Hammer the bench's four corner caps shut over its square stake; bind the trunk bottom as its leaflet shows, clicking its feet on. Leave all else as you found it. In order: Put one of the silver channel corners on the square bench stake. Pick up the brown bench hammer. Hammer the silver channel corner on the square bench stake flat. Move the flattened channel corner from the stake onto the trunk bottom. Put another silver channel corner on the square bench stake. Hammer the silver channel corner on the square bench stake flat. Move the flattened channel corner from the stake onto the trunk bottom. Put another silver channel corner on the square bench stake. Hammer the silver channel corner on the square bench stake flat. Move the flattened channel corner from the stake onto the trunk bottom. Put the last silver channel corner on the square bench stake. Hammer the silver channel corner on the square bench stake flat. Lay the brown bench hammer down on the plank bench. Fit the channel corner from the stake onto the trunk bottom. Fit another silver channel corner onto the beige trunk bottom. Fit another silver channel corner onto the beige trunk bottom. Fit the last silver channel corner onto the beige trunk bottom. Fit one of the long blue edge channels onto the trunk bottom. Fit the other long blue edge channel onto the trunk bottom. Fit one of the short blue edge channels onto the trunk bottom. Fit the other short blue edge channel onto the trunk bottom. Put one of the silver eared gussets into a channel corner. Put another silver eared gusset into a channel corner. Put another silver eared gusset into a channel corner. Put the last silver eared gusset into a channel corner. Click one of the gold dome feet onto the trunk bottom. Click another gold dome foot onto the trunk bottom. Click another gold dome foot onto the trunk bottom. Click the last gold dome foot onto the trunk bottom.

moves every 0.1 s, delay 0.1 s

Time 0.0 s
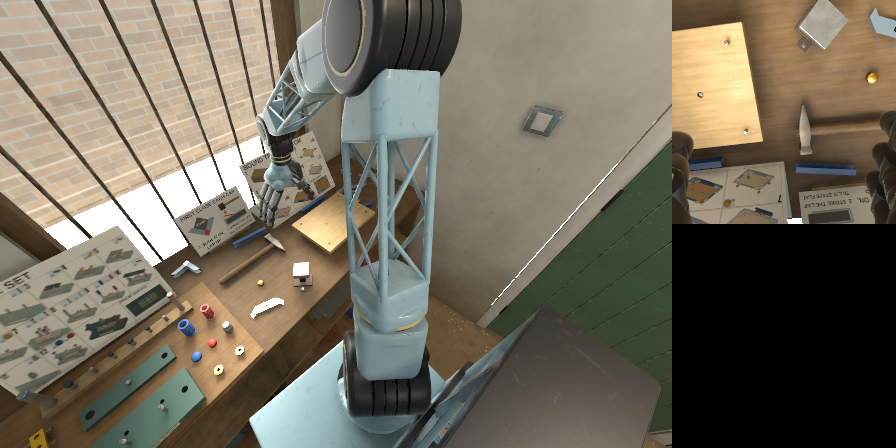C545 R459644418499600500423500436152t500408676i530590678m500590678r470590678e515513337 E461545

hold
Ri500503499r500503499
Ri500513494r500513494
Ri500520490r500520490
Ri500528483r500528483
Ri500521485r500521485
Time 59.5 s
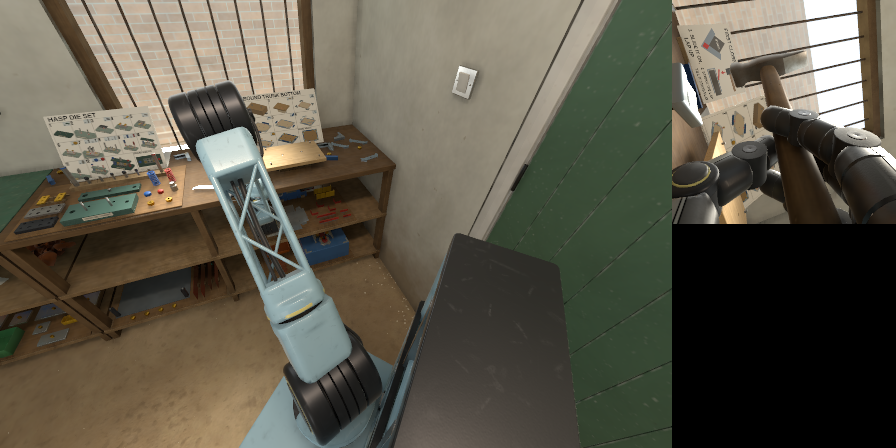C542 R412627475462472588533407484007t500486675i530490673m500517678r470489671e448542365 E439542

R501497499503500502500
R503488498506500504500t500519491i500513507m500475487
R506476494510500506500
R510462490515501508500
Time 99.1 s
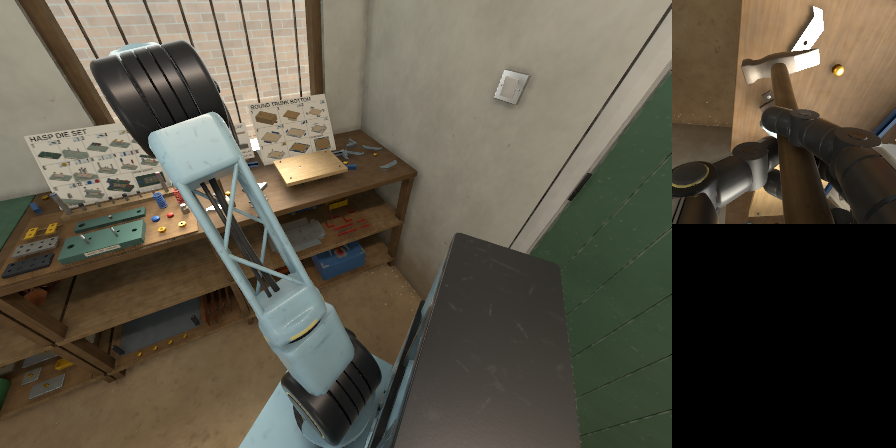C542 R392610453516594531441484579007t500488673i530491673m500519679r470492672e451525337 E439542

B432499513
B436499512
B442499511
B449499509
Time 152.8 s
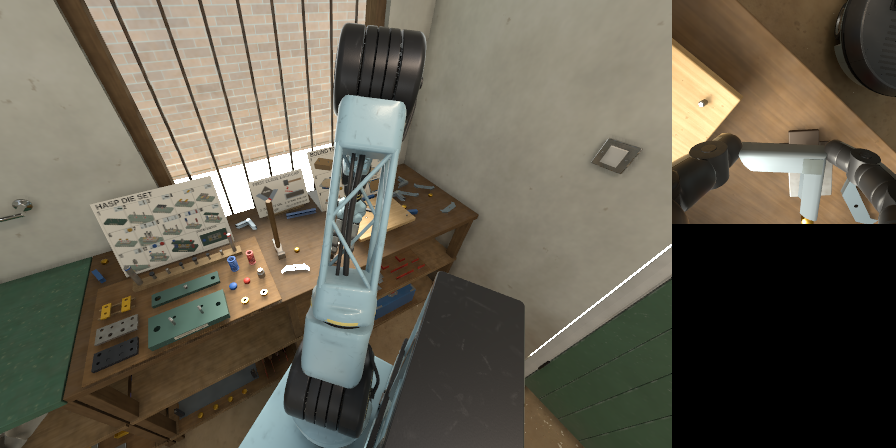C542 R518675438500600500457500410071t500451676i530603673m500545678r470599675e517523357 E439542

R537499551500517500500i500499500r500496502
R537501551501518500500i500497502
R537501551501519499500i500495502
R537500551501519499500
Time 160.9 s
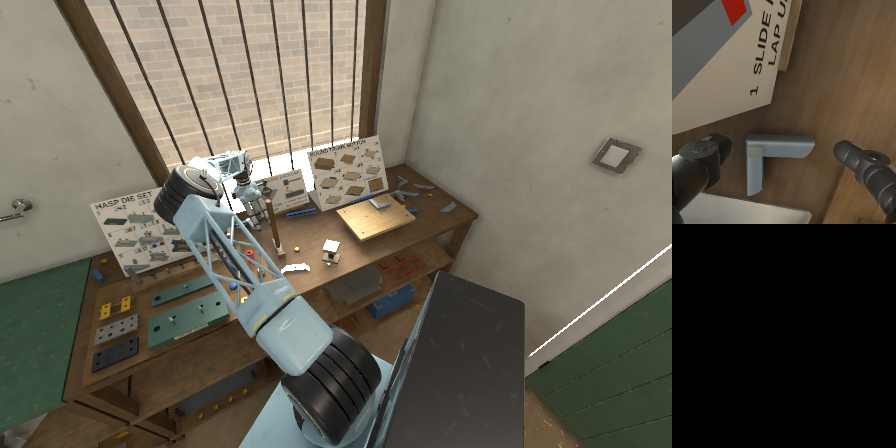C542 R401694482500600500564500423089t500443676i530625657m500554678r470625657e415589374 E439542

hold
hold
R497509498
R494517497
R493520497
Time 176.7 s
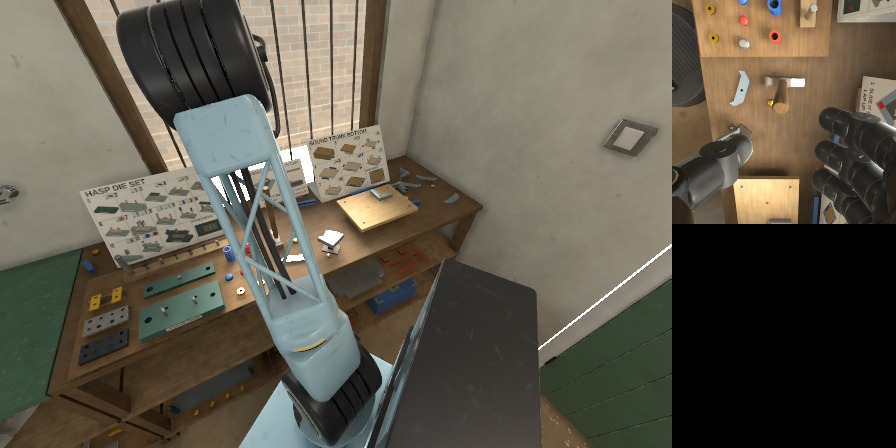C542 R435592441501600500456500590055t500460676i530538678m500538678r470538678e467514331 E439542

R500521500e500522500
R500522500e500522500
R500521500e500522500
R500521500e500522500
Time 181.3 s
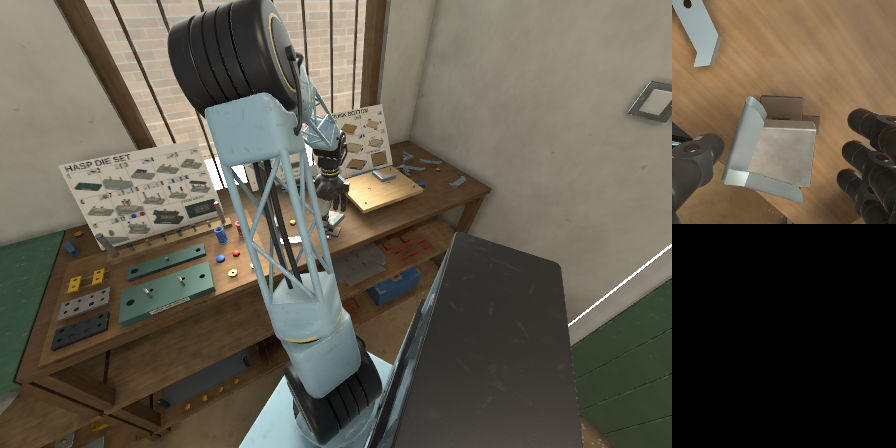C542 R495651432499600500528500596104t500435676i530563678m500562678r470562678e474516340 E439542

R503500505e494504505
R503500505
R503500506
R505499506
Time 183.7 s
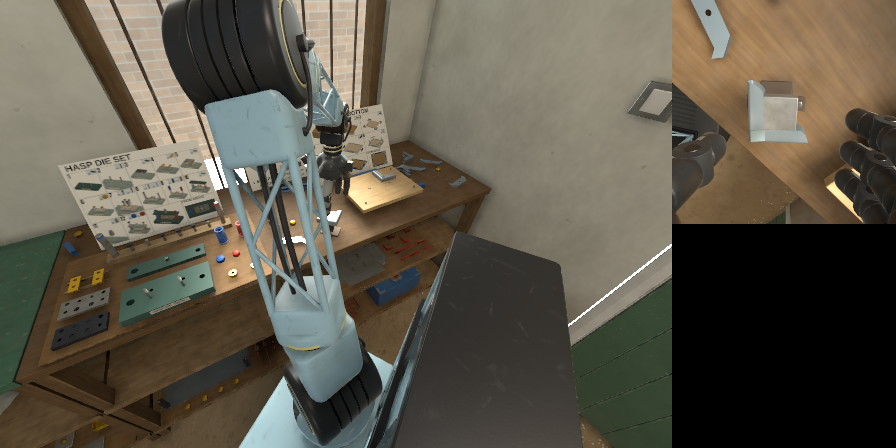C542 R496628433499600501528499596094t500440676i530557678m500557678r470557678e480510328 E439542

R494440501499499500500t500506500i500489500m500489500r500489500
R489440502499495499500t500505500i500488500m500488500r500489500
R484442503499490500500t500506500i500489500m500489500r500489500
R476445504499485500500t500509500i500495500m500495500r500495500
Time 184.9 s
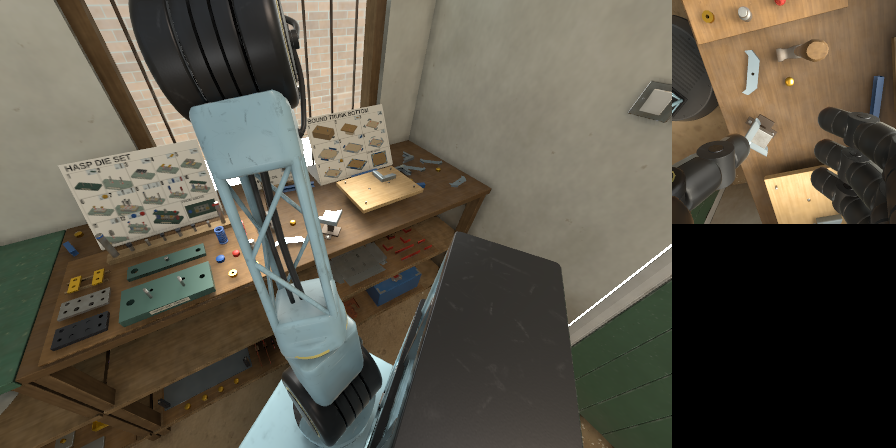C542 R453584438500600500471500596055t500459676i530537678m500537678r470537678e473511325 E439542

R454505507500488501500
R470511504500493500500
R485515502500497500500
R496511500
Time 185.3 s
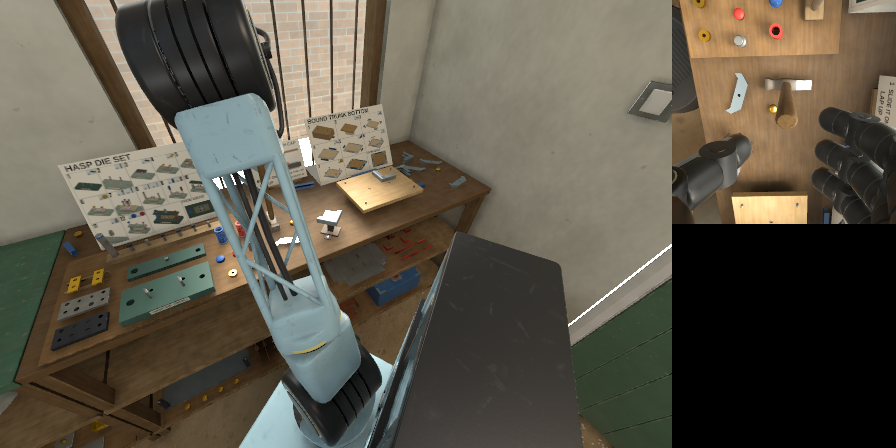C542 R437586440500600500458501591055t500460676i530538678m500538678r470538678e468513329 E439542

hold
hold
hold
R500502500505501497500
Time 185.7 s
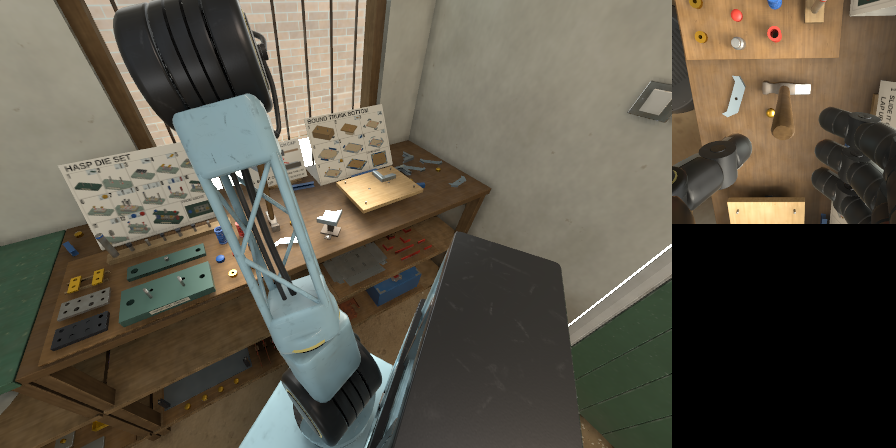C542 R436589440500600500457500590055t500460676i530538678m500538678r470538678e468514329 E439542

R500504499510502492500
R500506496515504487500
R500510497518505485500t500502500i500498500m500498500r500498500
R500516498516504488500i500499500m500499500r500499500
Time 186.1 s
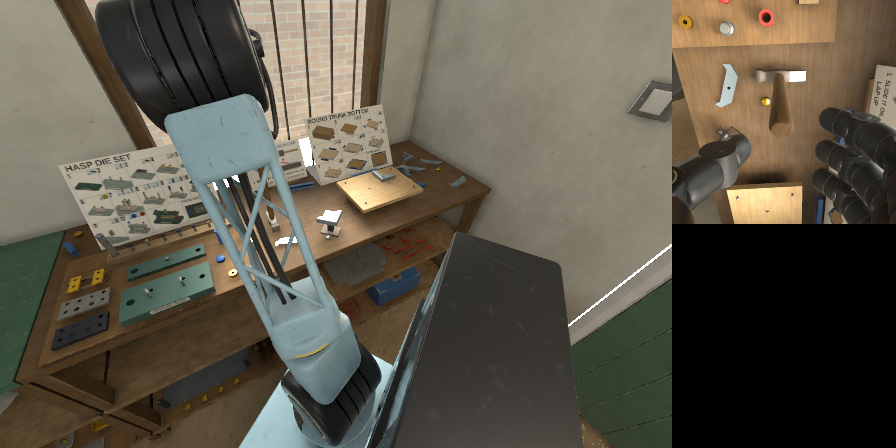C542 R437591440513598514460492591055t500460676i530538678m500538678r470538678e467511321 E439542

R499522498510502491500t500505499i500497499m500497499r500497499
R500529500505501495500t500501500i500499500m500499500r500499500
R500534500t500503500i500498500m500498500r500498500e489503500
R500535499t500500501i500500501m500499500r500499500
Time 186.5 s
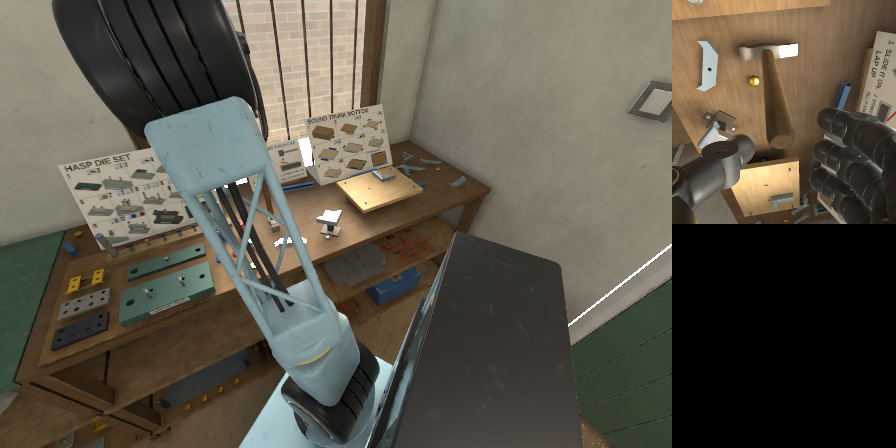C542 R437601440523594526462484591050t500462675i530536678m500536678r470536678e465511318 E439542

R499535499
R500530500t500499500
R501523500
R500512500
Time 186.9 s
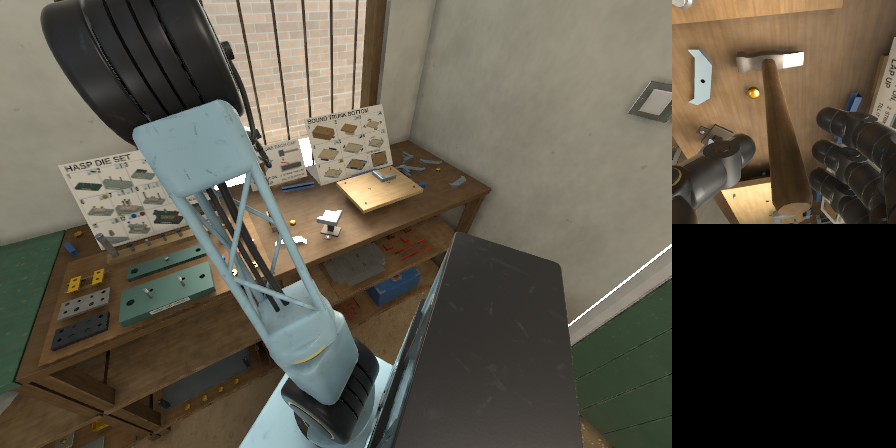C542 R437615440523594526462484591049t500463676i530536679m500535678r470535678e461513320 E439542

hold
hold
R501507499
R501514499
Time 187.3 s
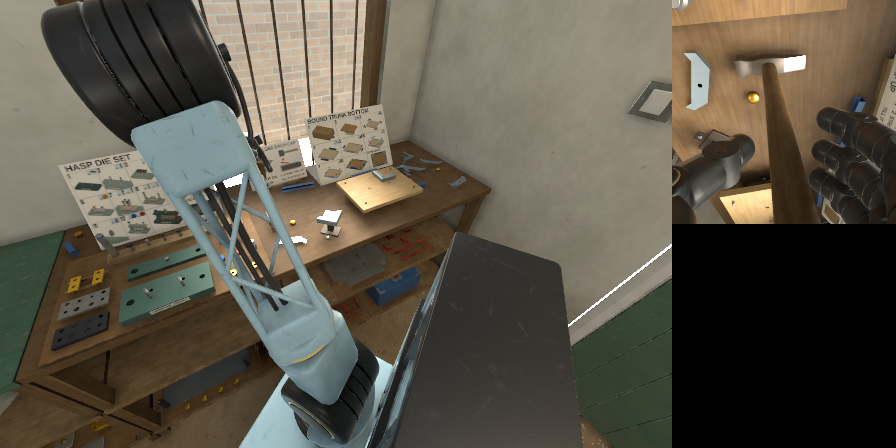C542 R437617440523594526462484591050t500462676i530536679m500535678r470535678e460513320 E439542

R501518500
R501516500m500501500
R501510500
hold
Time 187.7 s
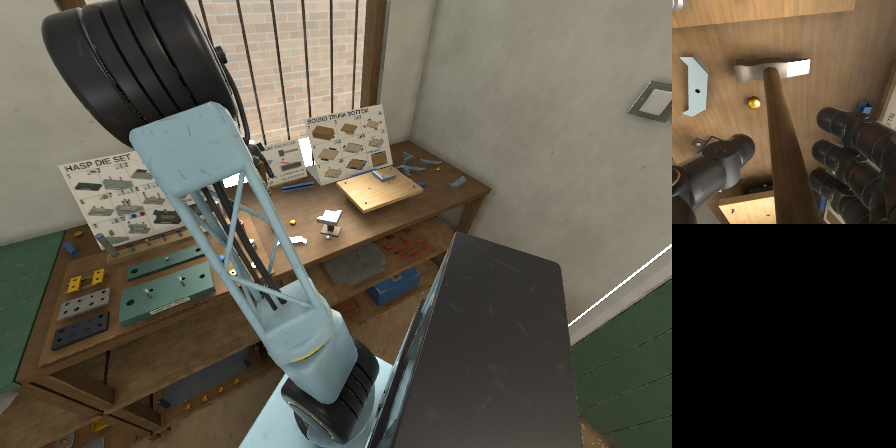C542 R437624440523594526462484591050t500462676i530536679m500535678r470535678e459514322 E439542

hold
Rt500502500i500497499m500499500r500499500
Rt500505500i500494499m500495500r500496500
hold
Rt500505500i500495500m500495500r500496500
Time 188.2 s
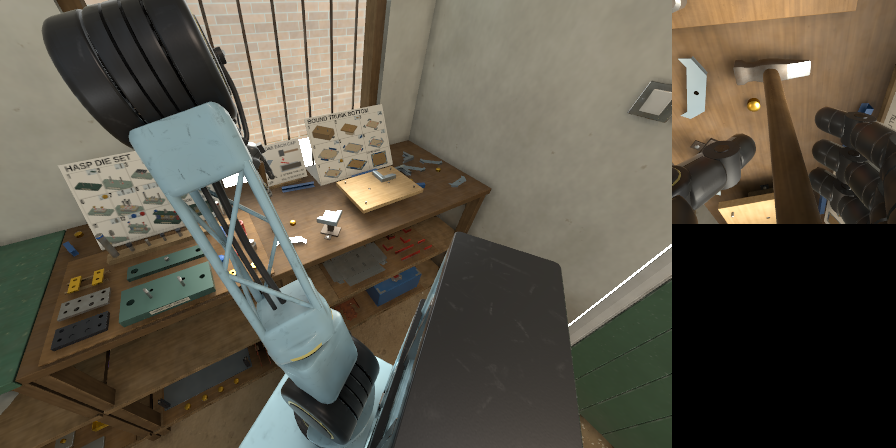C542 R437624440523594526462484591045t500465676i530532678m500533678r470533678e459514322 E439542

Rt500505500i500496500m500496500r500496500
Rt500505500i500496500m500496500r500496500
Rt500505500i500496500m500496500r500496500
Rt500505500i500496500m500496500r500496500
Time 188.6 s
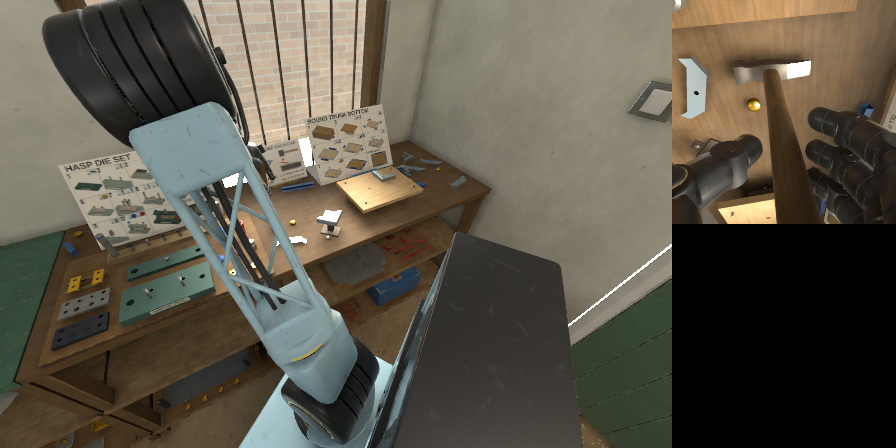C542 R437624440523594526462484591036t500470676i530528678m500529678r470529678e459514322 E439542

Rt500505500i500496500m500496500r500496500
Rt500505500i500496500m500496500r500496500
Rt500505500i500496500m500496500r500496500
Rt500505500i500496500m500496500r500496500
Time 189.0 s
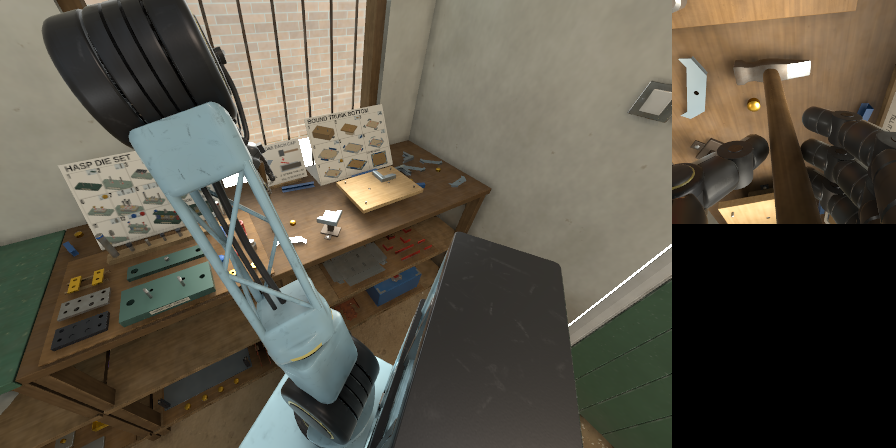C542 R437624440523594526462484591026t500475676i530523678m500524678r470524678e459514322 E439542

Rt500499500i500496500m500501500r500496500
Rt500499500i500496500m500501500r500496500
Ri500496501r500496501
Ri500496500r500496500
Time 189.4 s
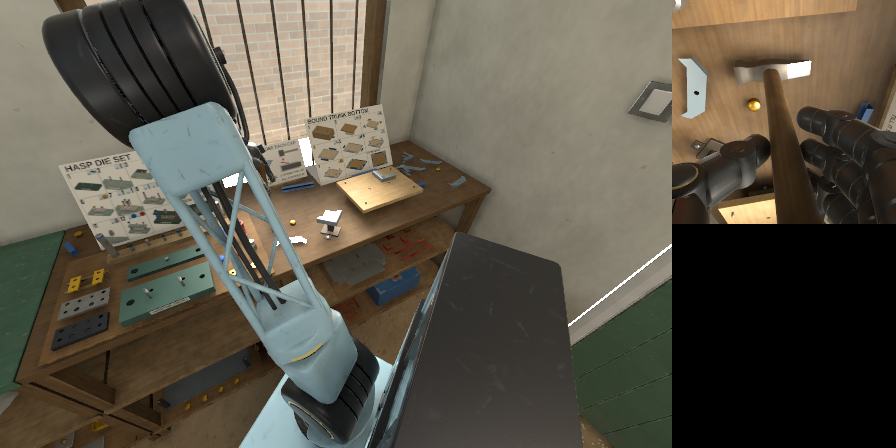C542 R437624440523594526462484591025t500476676i530519678m500524678r470520678e459514322 E439542

Ri500495500r500495500
Ri500495500r500495500
Ri500495500r500495500
Ri500495500r500495500
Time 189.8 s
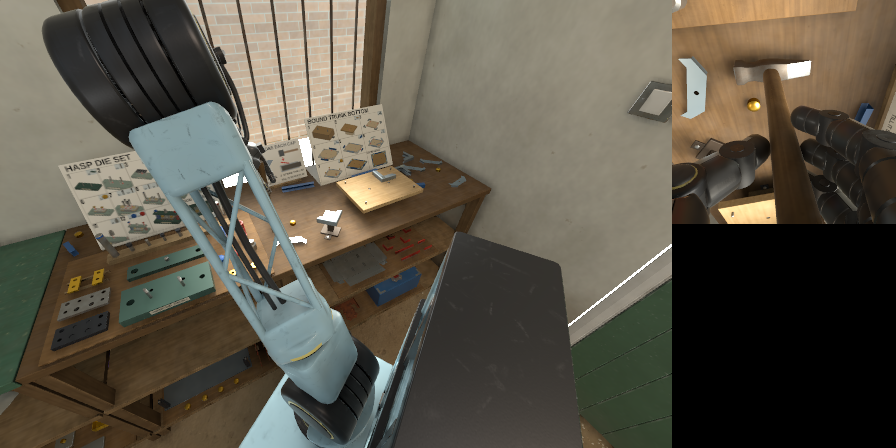C542 R437624440523594526462484591025t500476676i530513678m500524678r470514678e459514322 E439542

Ri500495500r500495500
Rt500501500i500499500r500499500
Rt500511497i500496498m500494499r500496498
Rt500521492i500491496m500489497r500491496
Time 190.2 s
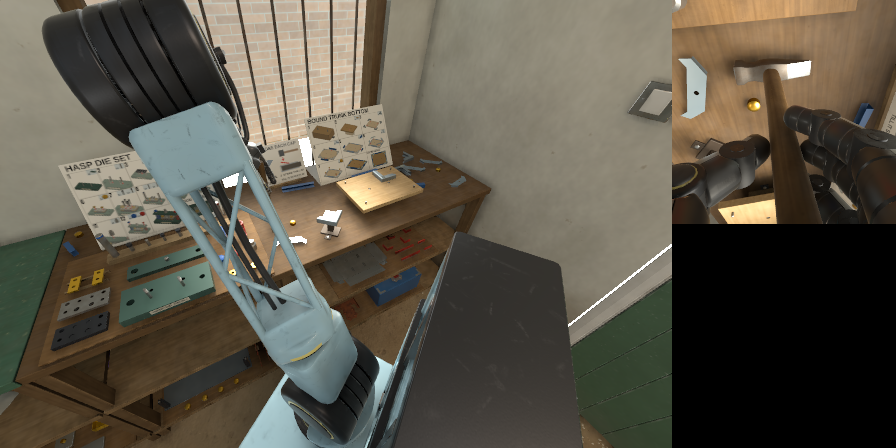C542 R437624440523594526462484591025t500476676i530508678m500524678r470509678e459514322 E439542

Rt500526488i500488494m500485495r500488494
Rm500484495r500491496
Rt500518491i500494497m500481493r500493497
Rt500515493i500498500m500479492r500497499
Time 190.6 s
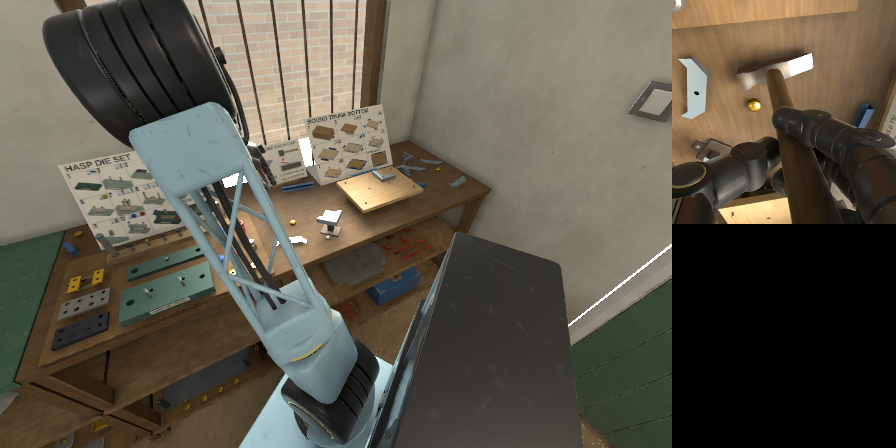C542 R437624440523594526462484591011t500488672i530497672m500523678r470498673e458514322 E439542

Ri500500501m500479492r500498500
Rt500515493m500478492r500500501
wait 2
R499493500i500500501m500477491r500498499
R499487500
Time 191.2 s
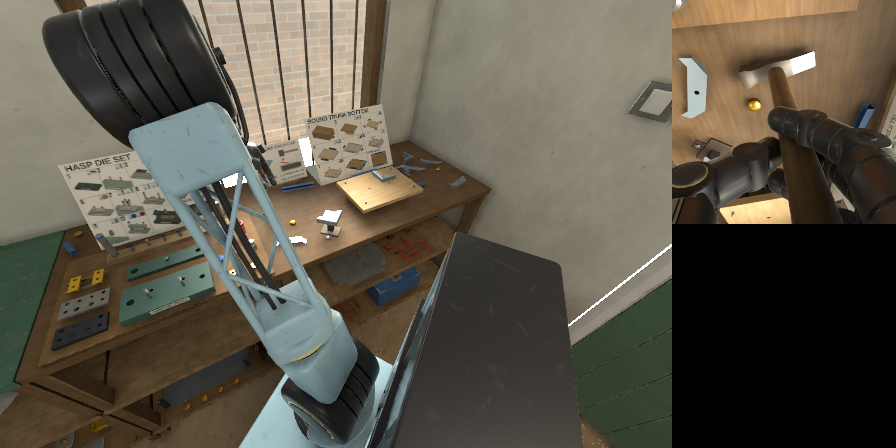C542 R437624440523594526462484591010t500489672i530496672m500522678r470497673e458514322 E439542

R500482500
R501478499
R500473499
R500467499
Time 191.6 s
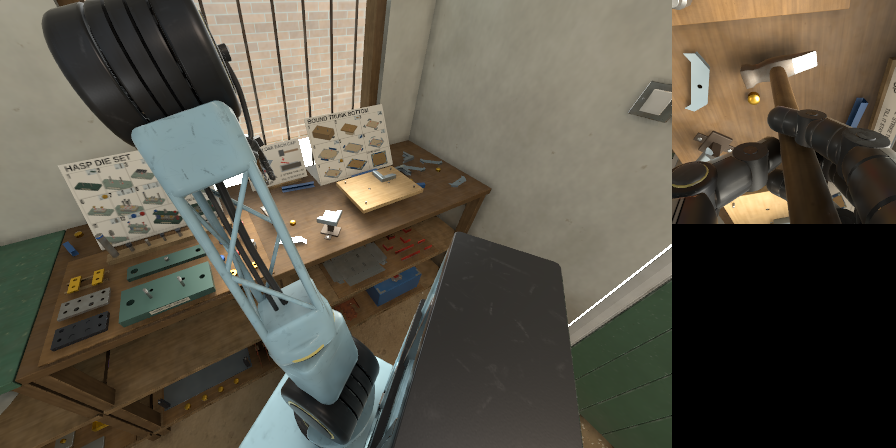C542 R437615440523594526462484591010t500489672i530495673m500522678r470495672e461513320 E439542

R500465500
R500464500
R500463500i500500501m500476490r500500501
R500463500t500515493i500501501r500499499
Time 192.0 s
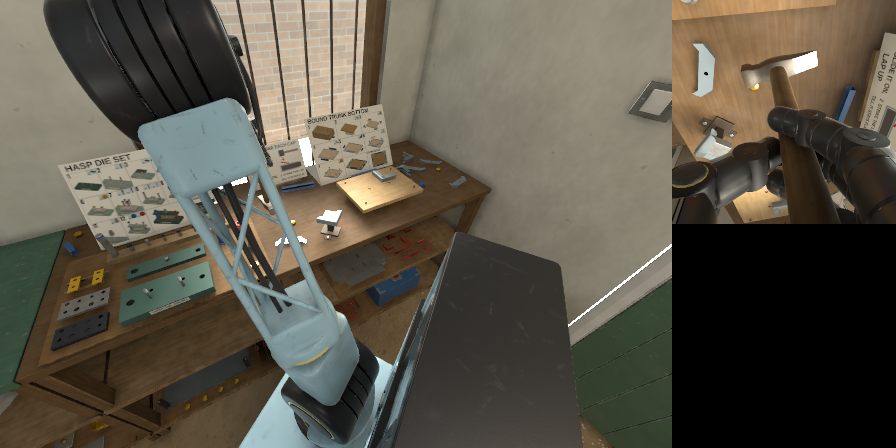C542 R437601440523594526462484591010t500489673i530495673m500522678r470495673e465511317 E439542

R500469500
R500476500r500497499
R499486500i500501501r500499500
hold
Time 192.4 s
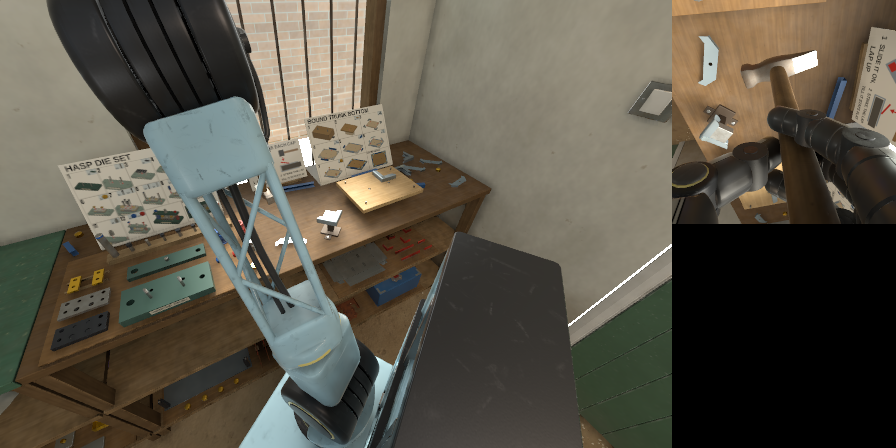C542 R437591440523594526462484591010t500489673i530495673m500522678r470493672e467510316 E439542

hold
hold
hold
B497500500
Rt500515493m500475489r500499500 B490500501
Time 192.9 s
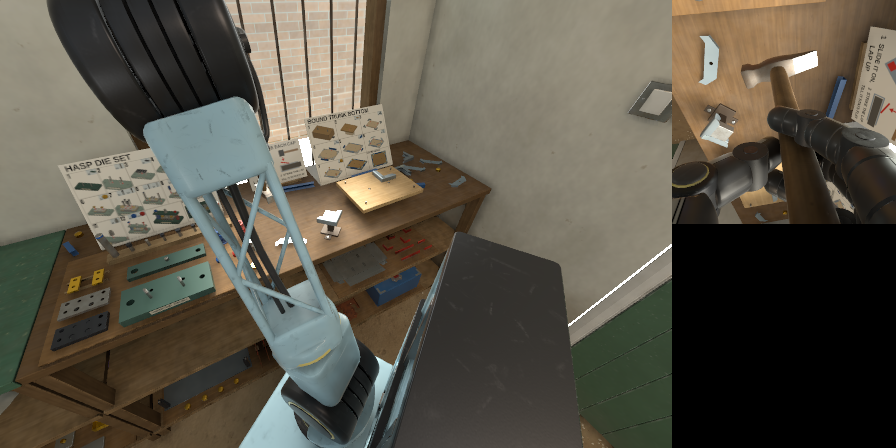C542 R437591440523594526462484591010t500489673i530495673m500522678r470493672e467510316 E439542

B482500502
B474500503
B467500503
R501498499 B460500504
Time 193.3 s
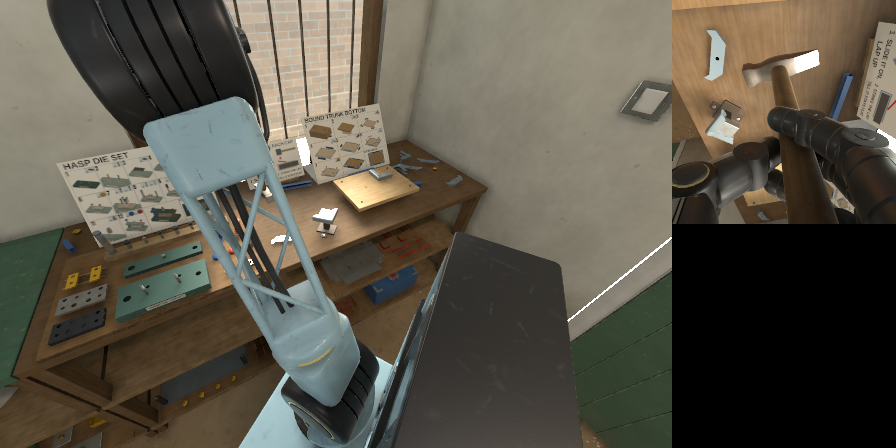C542 R437591440523594526462484591010t500489673i530495673m500522678r470493672e469510316 E439542

B454500505
B448500506
R500498499500500501500t500515493i500501502m500474489 B442500507
B437499507
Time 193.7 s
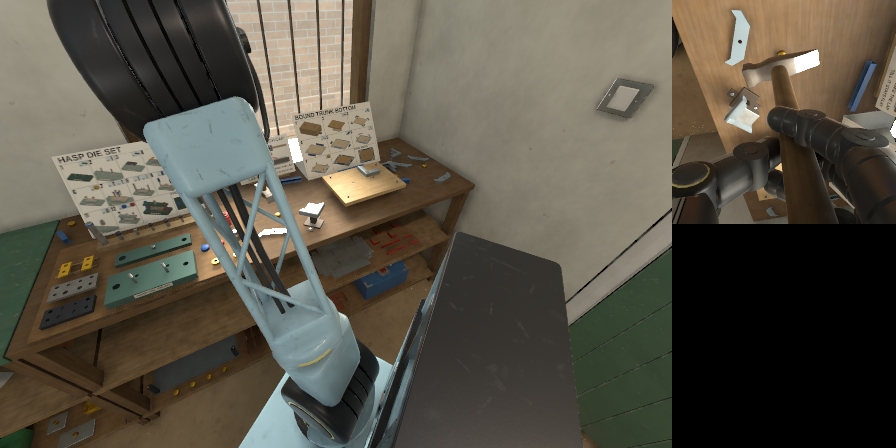C542 R437591440523594526462484591010t500489673i530495673m500522678r470493672e467510316 E439542

B433499508
B429500506
B426500506
Rt500516493m500473488r500499500 B425499508
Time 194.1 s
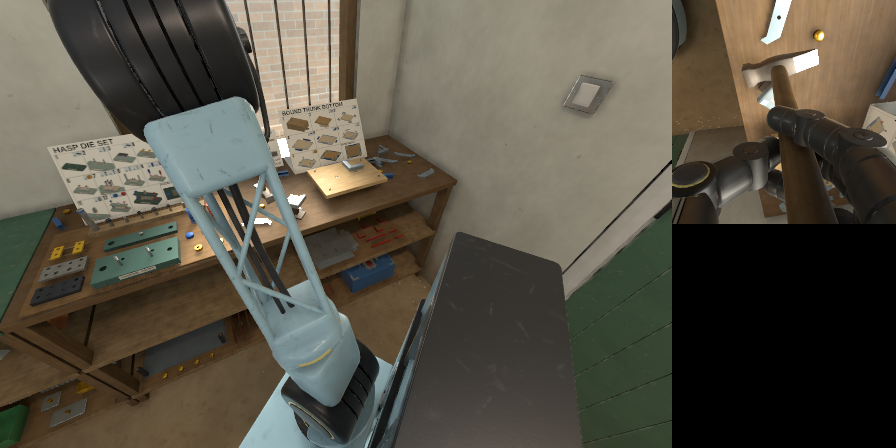C542 R437592440523594526462484591010t500488674i530495674m500521678r470493672e467510316 E439542

B424499509
B424499507
B424500507
B426499507
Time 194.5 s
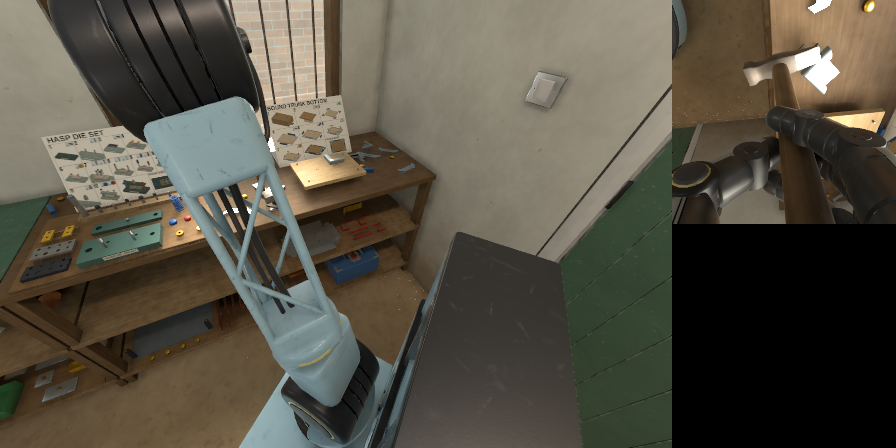C542 R437592440523594526462484591010t500488674i530494674m500521678r470492672e467510316 E439542

B428499508
B431499507
Rt500517492m500472487 B435500505
B439500505
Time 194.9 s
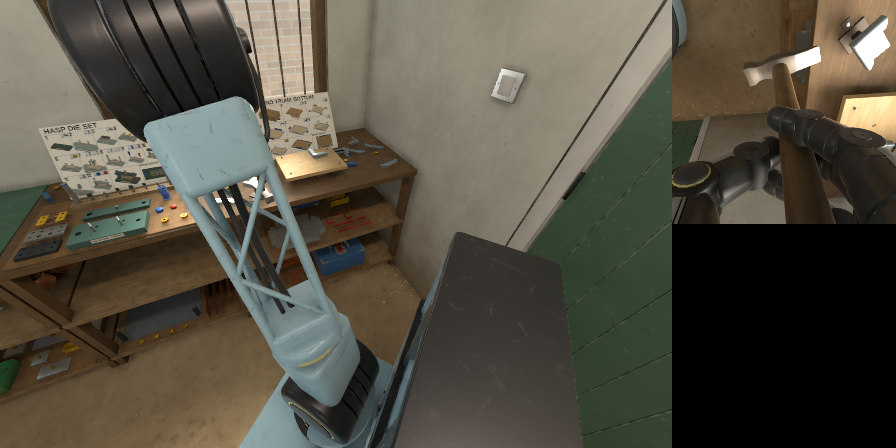C542 R437591440523594526462484591009t500489674i530494674m500521678r470492672e470510315 E439542

B444500506
B450500507
B456500505
B463500504
